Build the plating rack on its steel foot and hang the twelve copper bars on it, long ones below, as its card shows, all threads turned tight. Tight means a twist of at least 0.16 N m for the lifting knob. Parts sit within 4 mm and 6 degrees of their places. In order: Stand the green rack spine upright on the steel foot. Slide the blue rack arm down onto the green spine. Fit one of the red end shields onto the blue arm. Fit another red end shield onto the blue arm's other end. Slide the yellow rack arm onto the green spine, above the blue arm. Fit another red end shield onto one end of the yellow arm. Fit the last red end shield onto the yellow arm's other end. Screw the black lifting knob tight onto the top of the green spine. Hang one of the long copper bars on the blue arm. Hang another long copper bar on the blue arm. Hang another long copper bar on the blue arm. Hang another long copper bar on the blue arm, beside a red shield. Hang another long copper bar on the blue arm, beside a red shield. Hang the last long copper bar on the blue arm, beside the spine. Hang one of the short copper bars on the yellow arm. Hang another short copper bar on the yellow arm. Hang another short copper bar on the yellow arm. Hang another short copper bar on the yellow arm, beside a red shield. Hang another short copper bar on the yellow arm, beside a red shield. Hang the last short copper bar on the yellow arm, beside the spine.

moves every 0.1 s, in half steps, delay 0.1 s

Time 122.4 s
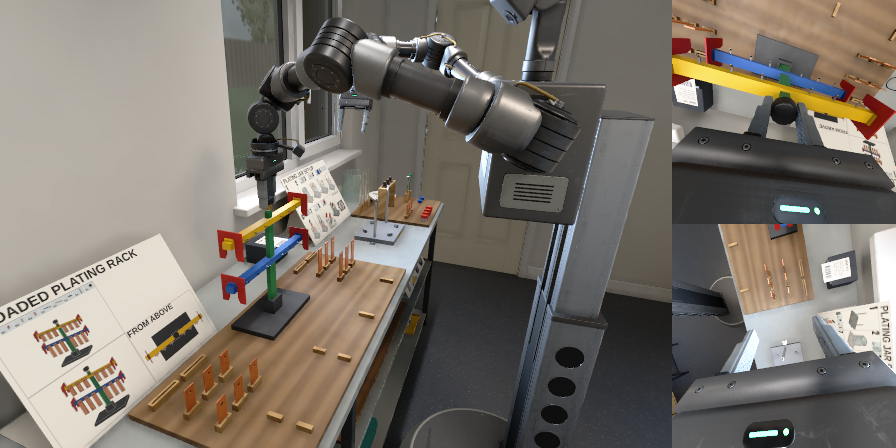C521 R516549600485592464407499537076e591483621 L460581489500600500460500409032e503495445

L500502500500618500500e500500502
L500502500500618500500e500502502
L500502500500616500500e500500500
L500502500500618500500e500500500
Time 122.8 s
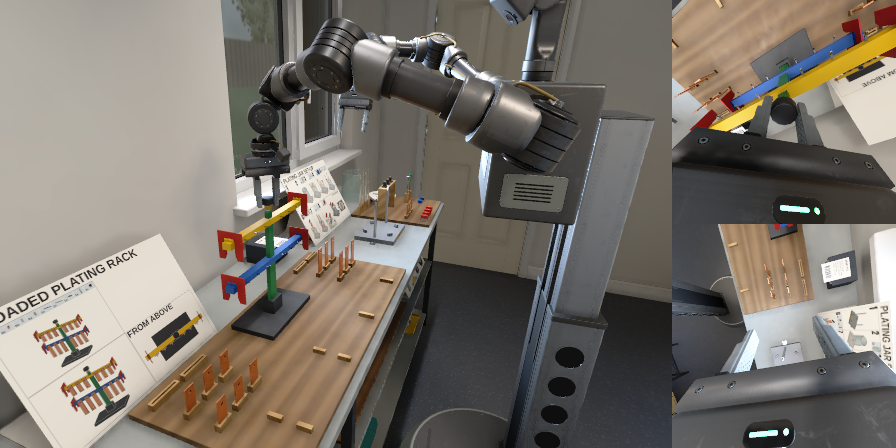C521 R516549600485592464407499537076e591483621 L460581489500600500406500465032e503495445

L500502500500618500500e498504498
L500502500500618500500e498506498
L500502498500614500500
L500502498500596500500
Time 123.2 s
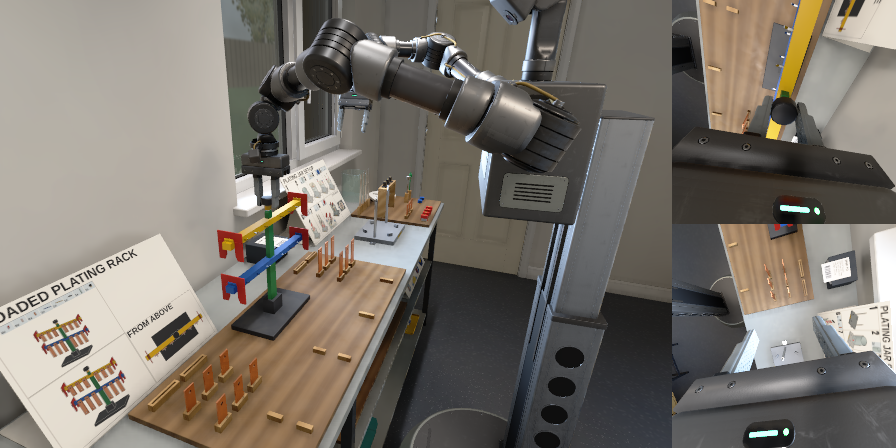C521 R516549600485592464407499537076e591483621 L460581489500600500409500542032e503495445

L500502500500572500500
L500502500500540500500
hold
hold
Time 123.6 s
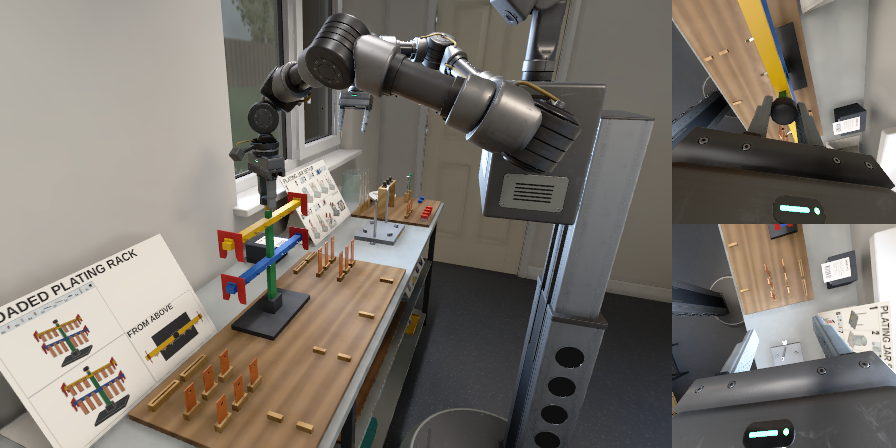C521 R516549600485592464407499537076e591483621 L460581489500600500442500581032e504493446

hold
L500502498500498500510
L500502500500498500509
hold
hold
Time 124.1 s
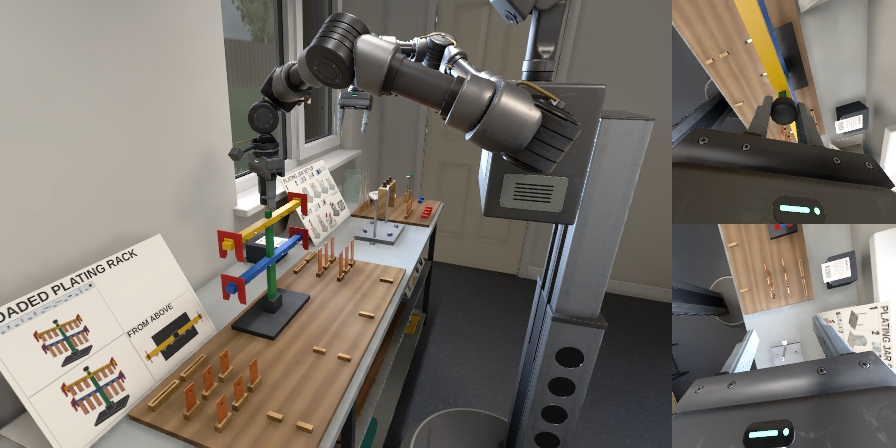C521 R516549600485592464407499537076e591483621 L460581489500600500443500582032e504493446

hold
hold
L500498498500488500500
L500500498500466500500
